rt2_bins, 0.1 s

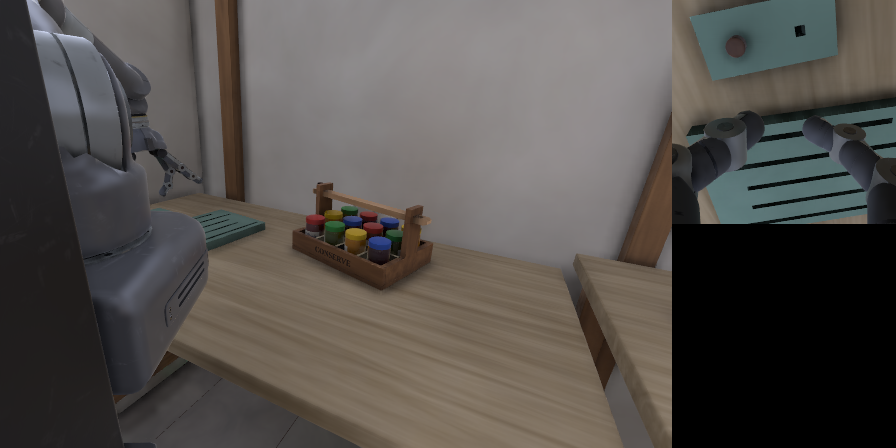R 726 225 115, 6 -8 -100, 70 -71 10, 28, tips 0 -27 176, 30 125 157, 0 24 178, -30 123 159. Base. Camera -227 -222 364, 94 -8 -33, -7 -100 5

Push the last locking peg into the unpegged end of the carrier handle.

0 130 143 121 128 128 128 207 128 128 128 128 128 128 128 128 128 128 128 128 128 128 128
